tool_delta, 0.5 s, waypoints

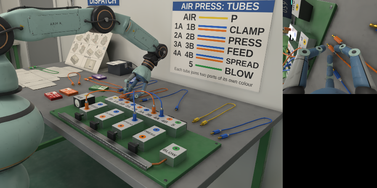R -56 387 1071, -53 74 -41, 58 67 45, 26, tips 0 -21 147, 18 10 147, -18 11 147. Base. Camera 406, 0 34 94, 100 0 0

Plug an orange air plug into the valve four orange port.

R500509518500500500501t500499500i500500500m500500500 B500500500
